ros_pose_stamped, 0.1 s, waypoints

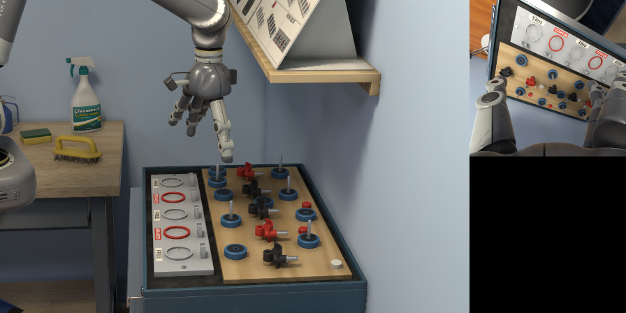R 522 -159 243, 0 0 -100, 0 100 0, 152, tips 0 -93 176, 30 124 158, 0 90 178, -30 124 158. Base. Camera -168 -1582 799, 44 83 -35, 89 -46 2
pose: {position: {x: 0.5216, y: -0.1589, z: 0.2427}, orientation: {x: 0.000, y: -1.000, z: 0.000, w: 0.000}}
gripper: {position: 0.1523}
thumb: {thumb_x: 0.0000, thumb_y: -0.0926, thumb_z: 0.1759}
index: {index_x: 0.0303, index_y: 0.1235, index_z: 0.1581}
middle: {middle_x: 0.0000, middle_y: 0.0902, middle_z: 0.1782}
ring: {ring_x: -0.0303, ring_y: 0.1235, ring_z: 0.1581}
base: {forward: 0.0000, left: 0.0000, turn_left: 0.000}

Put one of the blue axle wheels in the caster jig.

pose: {position: {x: 0.5217, y: -0.1590, z: 0.2068}, orientation: {x: 0.000, y: -1.000, z: 0.000, w: 0.000}}
thumb: {thumb_x: 0.0000, thumb_y: -0.0923, thumb_z: 0.1761}
index: {index_x: 0.0303, index_y: 0.1249, index_z: 0.1571}
middle: {middle_x: 0.0000, middle_y: 0.0901, middle_z: 0.1782}
ring: {ring_x: -0.0303, ring_y: 0.1249, ring_z: 0.1571}
base: {forward: 0.0005, left: 0.0000, turn_left: -0.001}
